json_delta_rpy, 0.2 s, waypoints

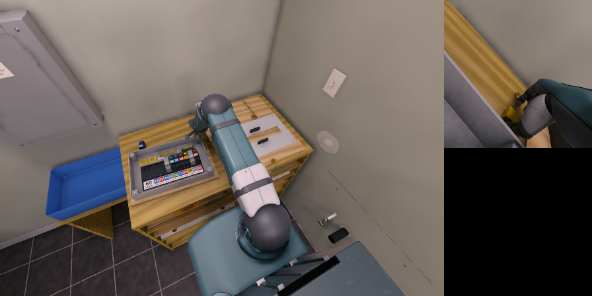R 749 -9 30, 14 -6 -99, 99 4 14, 24, tips 15 19 125, 15 74 125, 6 43 74. Base. Head -24 54. Camera 7 143 870, 54 -24 -81, -41 -91 0

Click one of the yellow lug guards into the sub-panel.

{"arm": {"position": {"x": 0.2, "y": -11.5, "z": 17.8}, "rotation": {"roll": 0.2, "pitch": 4.3, "yaw": -1.0}, "grip": 0.26, "thumb": {"thumb_x": -0.1, "thumb_y": -0.9, "thumb_z": -0.2}, "index": {"index_x": 0.0, "index_y": 0.2, "index_z": -0.2}, "middle": {"middle_x": 0.5, "middle_y": 0.1, "middle_z": 0.3}}, "base": {"forward": -0.1, "left": 0.0, "turn_left": 0.0}, "head": {"pan": 0.1, "tilt": 0.0}}
